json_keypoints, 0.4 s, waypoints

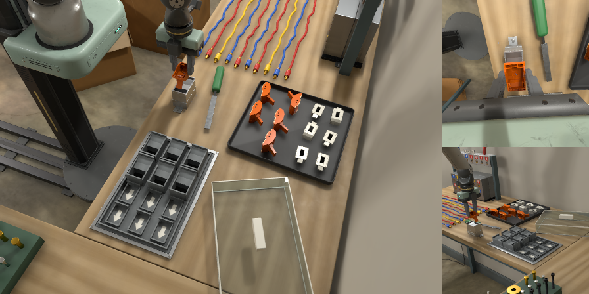R 430 -23 123, 0 0 -100, 100 0 0, 36. Base. Camera 774 -690 814, -19 54 -82, 94 35 2
{"arm": {"points": [429.7, -22.6, 243.1, 402.5, -22.9, 122.9, 458.0, -23.0, 123.2]}, "base": [0.0, 0.0, 0.000]}

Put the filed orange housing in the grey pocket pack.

{"arm": {"points": [464.8, -113.5, 260.0, 432.0, -113.4, 141.8, 482.4, -113.4, 138.7]}}
